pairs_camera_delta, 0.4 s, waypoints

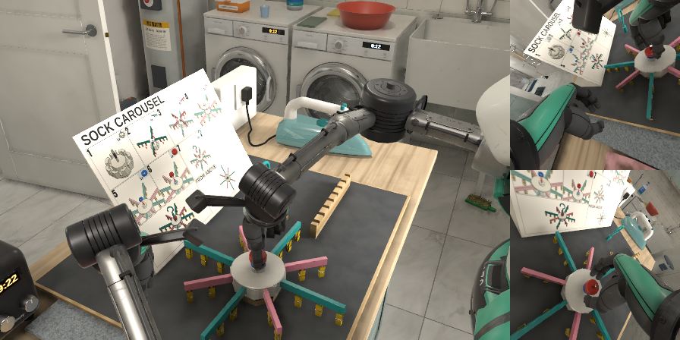R 3 147 823, 3 87 49, -4 -49 87, 40, tips 15 18 124, 24 73 125, 6 74 125, -10 42 59, -22 40 54. L -169 182 694, 0 85 52, 18 51 -84, 24, tips 15 -27 124, 23 -67 125, 6 -66 126, -10 -40 66, -22 -39 60. Base. Camera 648, 0 -86 -52

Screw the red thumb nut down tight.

R: position x=+2 y=+2 z=-2 rotation rx=+1.3 ry=-22.7 rz=-11.4 grip=+1 thumb thumb_x=+0 thumb_y=+1 thumb_z=+0 index index_x=+0 index_y=+1 index_z=+0 middle middle_x=+0 middle_y=+1 middle_z=+0 ring ring_x=+0 ring_y=-3 ring_z=+5 little little_x=+1 little_y=-1 little_z=+4 | L: position x=+0 y=+0 z=+0 grip=-1 thumb thumb_x=+0 thumb_y=+0 thumb_z=+0 index index_x=+0 index_y=+0 index_z=+0 middle middle_x=+0 middle_y=+0 middle_z=+0 ring ring_x=+0 ring_y=+0 ring_z=+0 little little_x=+0 little_y=+0 little_z=+0 | base forward=+0 left=+0 turn_left=+0.0
